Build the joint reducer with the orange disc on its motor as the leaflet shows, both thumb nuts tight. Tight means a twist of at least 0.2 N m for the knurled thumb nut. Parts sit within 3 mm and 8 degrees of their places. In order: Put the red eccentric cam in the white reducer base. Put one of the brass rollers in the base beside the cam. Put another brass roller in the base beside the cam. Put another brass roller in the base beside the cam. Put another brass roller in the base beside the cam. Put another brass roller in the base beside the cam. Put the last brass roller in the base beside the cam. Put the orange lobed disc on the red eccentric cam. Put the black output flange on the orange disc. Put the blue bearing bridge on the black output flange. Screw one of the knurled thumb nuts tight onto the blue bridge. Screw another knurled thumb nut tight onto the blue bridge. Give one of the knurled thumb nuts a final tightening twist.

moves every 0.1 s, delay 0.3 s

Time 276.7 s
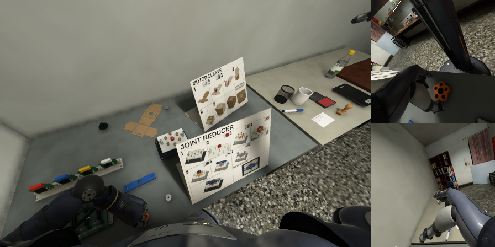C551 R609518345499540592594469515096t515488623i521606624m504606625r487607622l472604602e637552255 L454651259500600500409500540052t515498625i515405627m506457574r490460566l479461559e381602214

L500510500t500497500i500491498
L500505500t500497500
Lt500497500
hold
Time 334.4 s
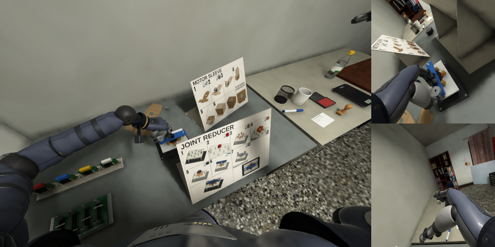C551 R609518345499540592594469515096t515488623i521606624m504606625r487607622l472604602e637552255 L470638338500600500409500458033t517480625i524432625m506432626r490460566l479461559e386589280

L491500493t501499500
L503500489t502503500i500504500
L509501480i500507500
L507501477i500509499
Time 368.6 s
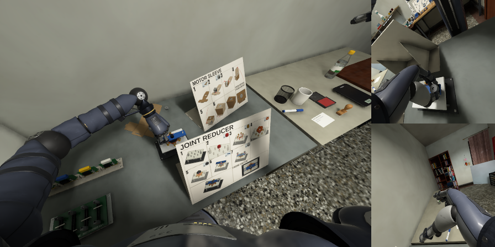C551 R609518345499540592594469515096t515488623i521606624m504606625r487607622l472604602e637552254 L468638336500600500426500567018t516469624i523437626m505436626r490457556l478458551e401586296

L501500500t499507500i501494500m501493500r500500503l501502502
R500499499 Li502496499m501496499r500501504l500501503
Lt500504500m501499499r500502507l500501504
Lt500501500r500501504l500501503
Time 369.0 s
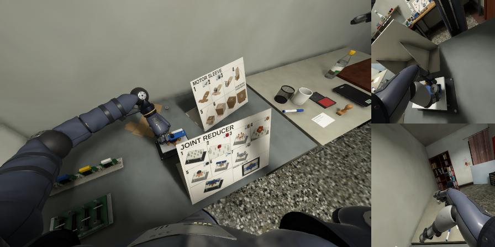C551 R609518345499540592594469515096t515488623i521606624m504606625r487607622l472604602e637551253 L468639336500600500426500568026t515473624i521433626m505431626r490457556l478458551e402586296

Lr500500504l501503504
Li501500500r500500502l501502503
L500500500r500500502l501501504
L500500500500496500500r500500502l500500502
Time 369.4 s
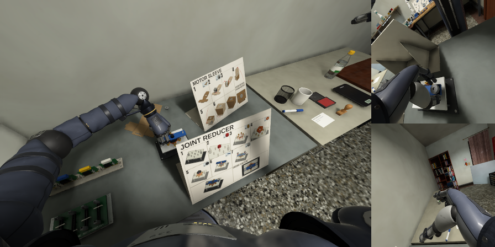C551 R609518345499540592594469515096t515488623i521606624m504606625r487607622l472604602e637551253 L468639336500600500426500568033t515478624i523429625m506429625r490459562l478460555e402586297

L500500500500489499500r500500502
L499500500500484499500r500501501
L499500501500482500500r500501501
L499500501500481500500
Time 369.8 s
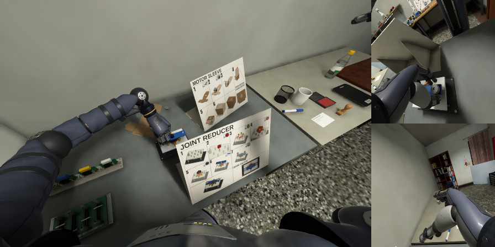C551 R609518345499540592594469515096t515488623i521606624m504606625r487607622l472604602e637551253 L468639336500600500423500564033t515478624i524429625m506429625r490459565l479461559e402586296

L500500500500482500500
L499499500501482500500
L499499500501482500500
L499500500500486499500
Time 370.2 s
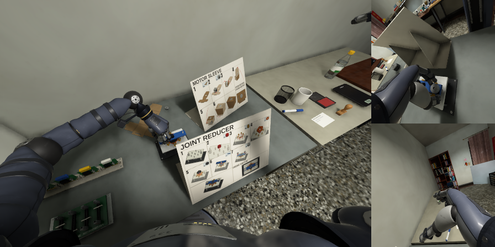C551 R609518345499540592594469515096t515488623i521606624m504606625r487607622l472604602e637551253 L468639336500600499408500540033t515478624i524429625m506429625r490460566l478462559e396587292

L500500500
L500500500500499500500
hold
L500500500
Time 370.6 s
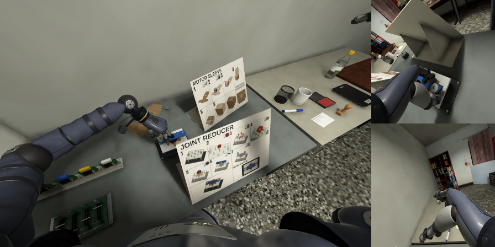C551 R609518345499540592594469515096t515488623i521606624m504606625r487607622l472604602e637551253 L468639336501600500402501518033t515478624i524429625m506429625r490460566l478462559e391588287

Lt500492500i500508500m500508500
Lt500489500i500511500m500512500
Lt500489500i500511500
Lt500498499i499500499m500500499
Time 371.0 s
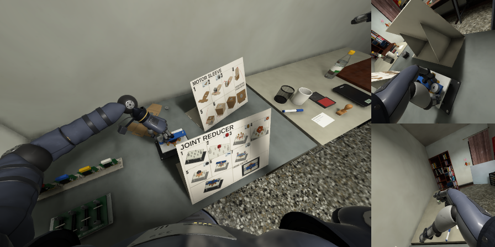C551 R609518345499540592594469515096t515488623i521606624m504606625r487607622l472604602e637551253 L468638336500600500402500518033t515478624i524430625m506429625r490460566l478462559e391588287

Lt502486495i498505497m499505496r500499498l501499498
Lt503472488i497512495m499511493r500500497
Lt504468485i498517494m499515492l501499497
Lt504470486r500500497
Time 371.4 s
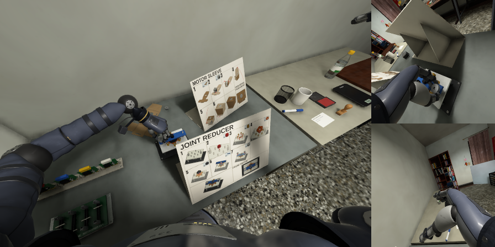C551 R609518345499540592594469515096t515488623i521606624m504606625r487607622l472604602e637551253 L468638336500600500402500518020t515471624i524435626m506436626r490460566l478462559e391588287

L501499500500502500500t504469486i497519493m500517493r500500497l500500498
L501499500500507500500r500500497l500500498
L501499500500510500500r500500497l500500498e505496508
L500500500500510500500
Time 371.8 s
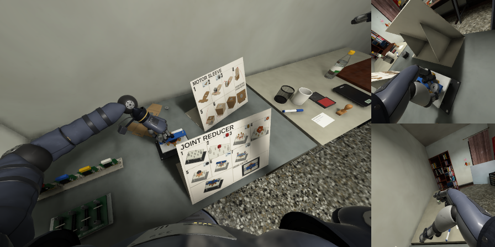C551 R609518345499540592594469515096t515488623i521606624m504606625r487607622l472604602e637551253 L468639336500600500402500520016t515467623i525436625m506436624r490460562l479460556e392588287

L500500500500510500500t501468485r500499497l500499498
L499500499500511500500
L499500498500511500500
L498500498500511501500t499468485m499514493r499499498l500499498
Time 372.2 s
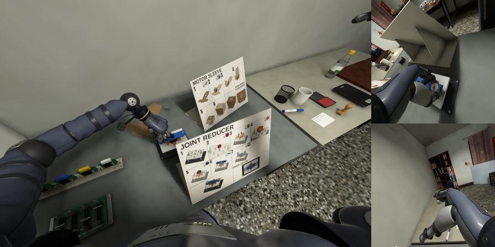C551 R609518345499540592594469515096t515488623i521606624m504606625r487607622l472604602e637552254 L468638336500600500405500532016t518468623i524436625m506438624r490460559l479460554e393587289

L498500497500511501500
L497500496500511500500t496468485i498520493m500514494
L496500496500511500500r500498499
R498499499 L495500496499511501500
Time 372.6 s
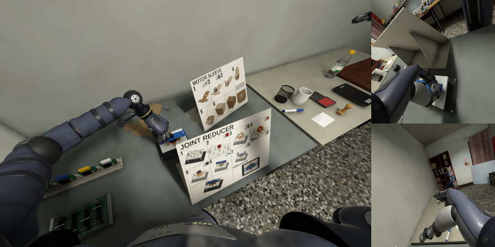C551 R609518345499540591594469515096t515488623i521606624m504606625r487607622l472604602e637552254 L468638336500600500412500547016t520468623i523435625m505439624r490459557l478459552e396586292

L495500495499511501500t494470486
L494500495500512501500
R498498498 L494500495500509501500
L496500498500504500500i497514495m500520490
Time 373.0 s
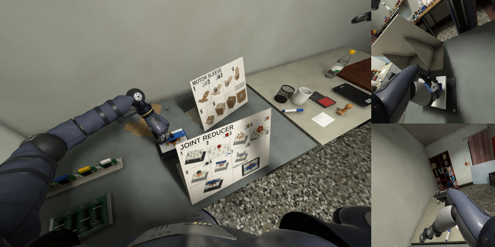C551 R609518345499540591594469515096t515488623i521606624m504606625r487607622l472604602e636552254 L468638336501600500420500560015t520467623i525436625m505438625r490457556l478459551e399586294

Re501495495 Lt499468485m499525488
R501500501 Li499503500m498526488
L501500502500501501500
hold
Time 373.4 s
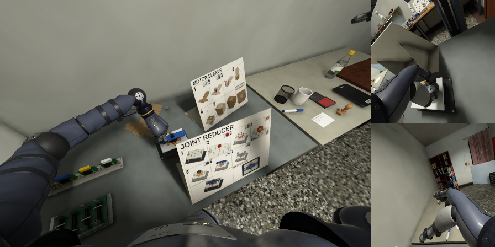C551 R609518345499540592594469515096t515488623i521606624m504606625r487607622l472604602e637553256 L466638335501600500426501567009t513465622i522449621m508433626r490457556l478459551e400586295

Lt501474488i499506497m503524489
L505500504t500487495i500502498m504514495
L508500505t500501500i500498500m500501500
R501501500 L508500504t498501500i500496501m495499500
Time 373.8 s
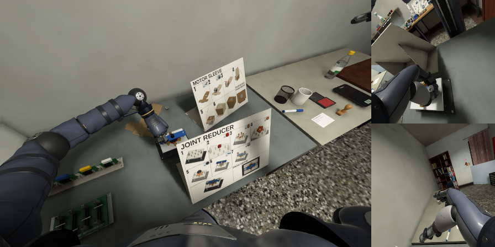C551 R609518345499540592594469515096t515488623i521606624m504606625r487607622l472604602e637551255 L466639335500600499427501568006t513463622i522450622m501433626r490457556l478459551e401586296

L508500504t498502500i500495502m497497500
Lt498503500i500494502m499496500
Lt498509500i501485503m500492500r500501502l500501501
Lt499511501i502479504m501492500r500504504l501502505
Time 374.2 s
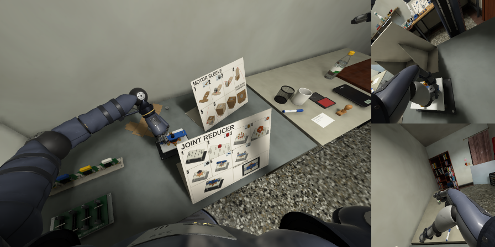C551 R609518345499540592594469515096t515488623i521606624m504606625r487607622l472604602e638551254 L467639335500600499427500568009t515466623i522451621m503432626r490457556l478459551e402586297

Lt501509501i502474505m503493499r500501505
Lt501504501i501477503m503499499r500501503l501502504
Li500493501m502505500r500499504l500500504
R498499500 Li500503500m501506500
